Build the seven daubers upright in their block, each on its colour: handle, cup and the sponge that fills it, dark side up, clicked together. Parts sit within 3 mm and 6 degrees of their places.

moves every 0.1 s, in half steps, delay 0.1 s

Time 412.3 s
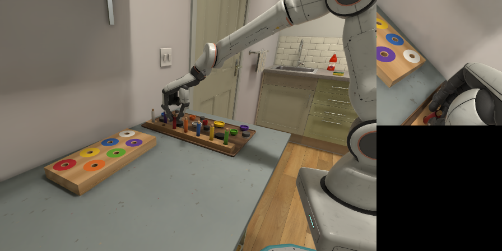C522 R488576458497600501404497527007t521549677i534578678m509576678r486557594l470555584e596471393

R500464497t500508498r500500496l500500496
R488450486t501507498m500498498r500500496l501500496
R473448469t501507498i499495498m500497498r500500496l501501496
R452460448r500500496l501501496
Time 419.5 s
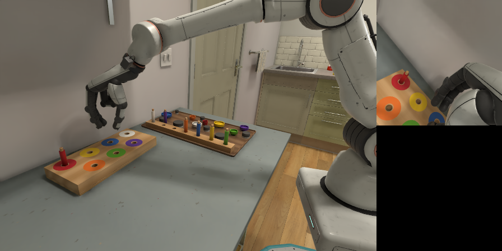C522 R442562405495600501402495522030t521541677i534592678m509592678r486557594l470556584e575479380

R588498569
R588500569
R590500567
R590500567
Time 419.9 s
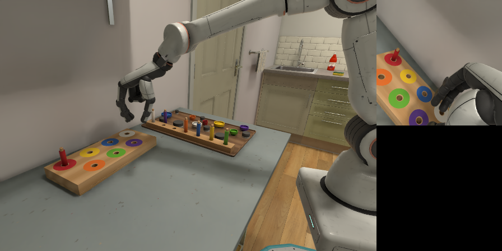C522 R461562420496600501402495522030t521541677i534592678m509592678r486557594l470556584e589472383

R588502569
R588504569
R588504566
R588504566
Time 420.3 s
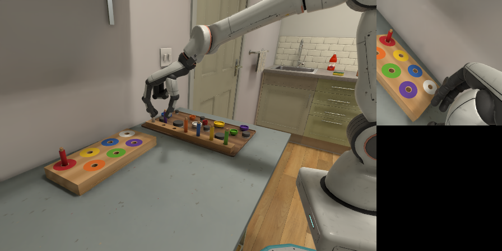C522 R479563435496600501402496522030t521541677i534592678m509592678r486557594l470556584e600468383

R584506565
R573508557
R560510544
R539510528
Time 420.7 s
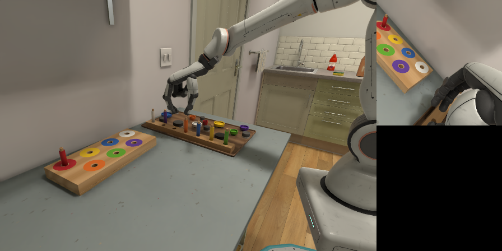C522 R496564448496600501402496522030t521541677i534592678m509592678r486557594l470556584e607467384

R524510518
hold
R503500502
hold
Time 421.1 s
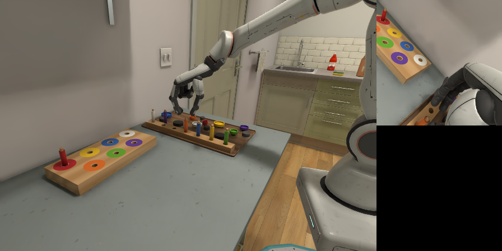C522 R500566451496600500402496521030t521541677i534592678m509592678r486557594l470556584e608466384

hold
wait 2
R501500498
hold
hold
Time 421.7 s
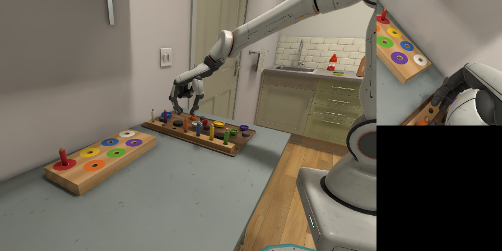C522 R500566451497600501402497522030t521541677i534592678m509592678r486557594l470556584e608467384

R501498498
hold
R501500498t500502500i500498500m500498500
R504514495t501504499r500500499
R505528494t500502500r500499500
R504536495t500503499i500498499r500500499
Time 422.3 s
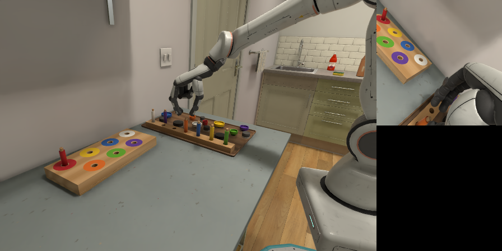C522 R500567451497600501402497521027t521542676i534591678m509591678r486557594l470556584e608467384

R502538497t500499501i500499500r500500501
R501530498
R503520500
R503508500
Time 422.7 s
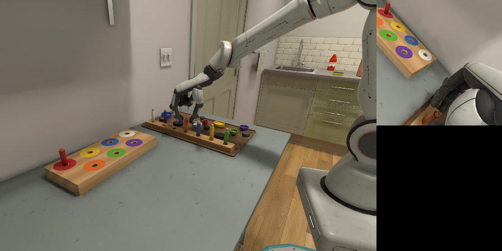C522 R501575450497600501402497521025t521543677i534589678m509590678r486557594l470556584e606467386

hold
hold
hold
R500500500t500507500i500495500m500495500
hold
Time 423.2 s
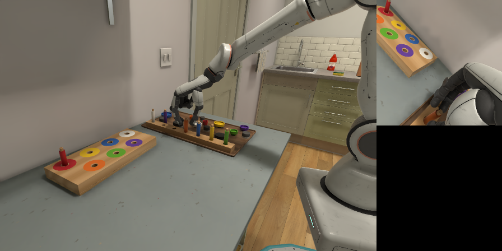C522 R501576450497600501402497522026t521543677i534589678m509590678r486557594l470556584e605467386

Rt500507500i500494500m500495500
R503500500t500506500i500494500m500495500
Rt500506500i500494500m500495500
Rt500506500i500494500m500495500
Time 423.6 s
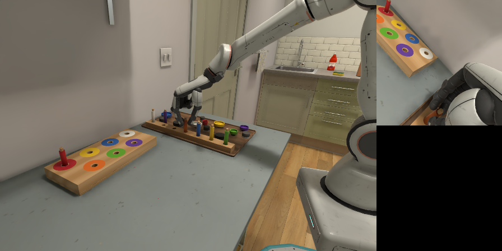C522 R501577450497600501402497521009t521552677i534582678m509583678r486557594l470556584e605467387

Rt500501499m500495500
Rt500505498i499498499m500499499r500500499
Rt501510497i499497498m499497498r500501496l500500498
Rt501515496i499496498m499497498r500500496l501500496
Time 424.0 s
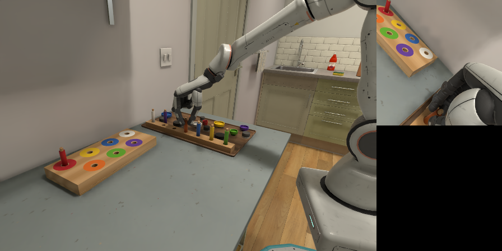C522 R501577450497600501402497521006t521552677i534579678m509581678r486557594l470556584e605467386

Ri499495498m499495498r500500496l501501496
R501494498i499494498m500494497r500500496l501501496
R501480498t501511496r500500496l501501497
R500464497r500501496l501501497
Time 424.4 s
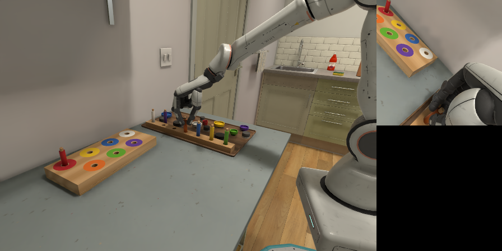C522 R501576450497600501402497522003t521555677i534579678m509581678r486557588l470557579e605467386

R488452486r500501496l500501497
R472452471
R452464448r500501496l500501497
R436478432
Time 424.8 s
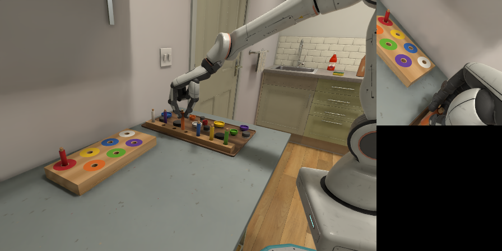C522 R497567446497600501402497522003t521555676i534579678m509581678r486558584l470558576e607466384

R428488423r499501497l500501497
R426492422
R426494422r499502498
R426494422
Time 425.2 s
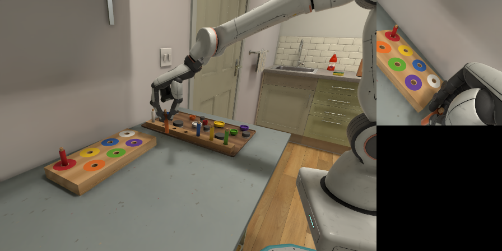C522 R481565429498600501402497522003t521555676i534579678m509581678r486559581l469559573e603467382

R428494423
R427496421
R426496422
R428498423
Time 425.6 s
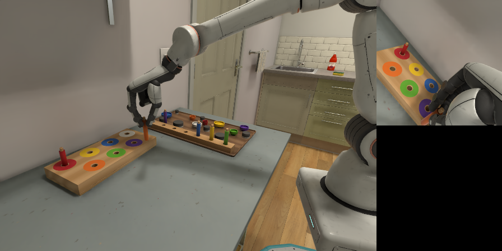C522 R465564412498600501402498522003t521555676i534579678m509581678r485560580l469559572e595469380

R428498423
R429500422
R429500425
R433502427
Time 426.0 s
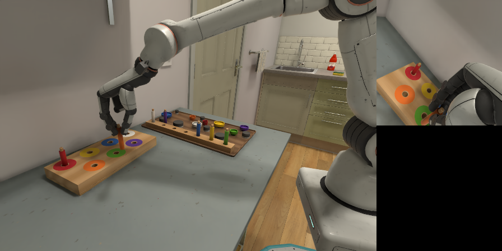C522 R449564395498600501402498522003t521555676i534579678m509581678r485560580l469559572e584474377

R441502439
R453504450
R470506467
R482508481
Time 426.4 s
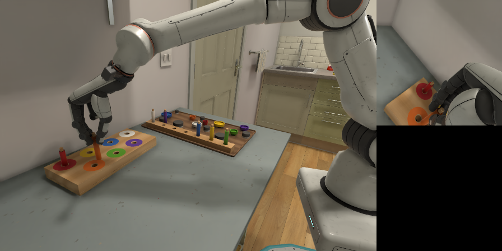C522 R436565382498600501402497522003t521555676i534579678m509581678r485560580l469559572e573480374

R493504492
hold
hold
hold
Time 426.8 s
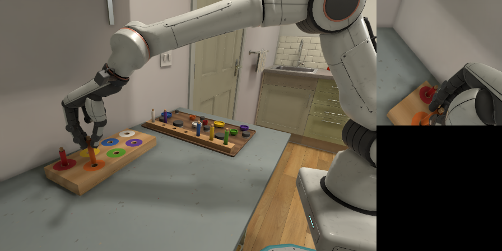C522 R435566380497600501402497522003t521555676i534579678m509581678r485560580l469559572e571481373

hold
hold
R503496502
R505496504
hold
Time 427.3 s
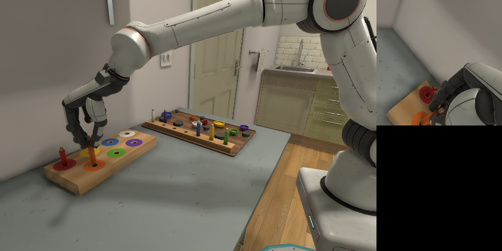C522 R435566380497600501402497522003t521555676i534579678m509581678r485560580l469559572e571481373

hold
R502498501
hold
R503500502500500503500
R506506502504500508500
R507512501503500510500
